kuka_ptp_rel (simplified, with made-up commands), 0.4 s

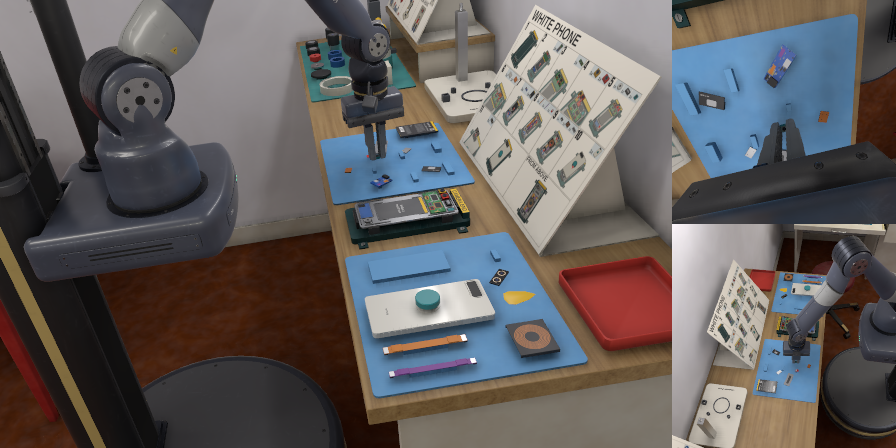R joints -28 51 94 0 35 110, 445 206 38, 1 1 -100, -99 -14 -1, 9. Torso joints 505. Base. Camera 316 -914 593, 2 85 -53, 99 -10 -12

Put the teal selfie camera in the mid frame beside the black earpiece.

PTP_REL {A1 10.12, A2 -4.08, A3 0.85, A4 0.07, A5 3.20, A6 -8.17}
GRIP(6.6)
